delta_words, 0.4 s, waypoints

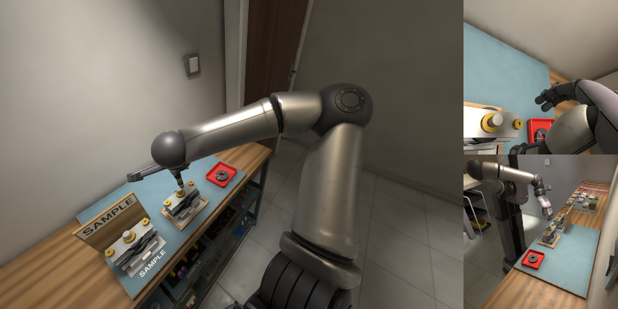R -152 380 327, 0 100 0, -28 0 96, 57, tips 13 5 104, 20 74 105, 5 74 105, -8 34 55. Base. Camera 584, 0 67 74, 100 0 0

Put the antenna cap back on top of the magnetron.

R right 38 up 38 near 4 tipaway 0 open 2t500498500i500501500m500501500r500501500 B500500500
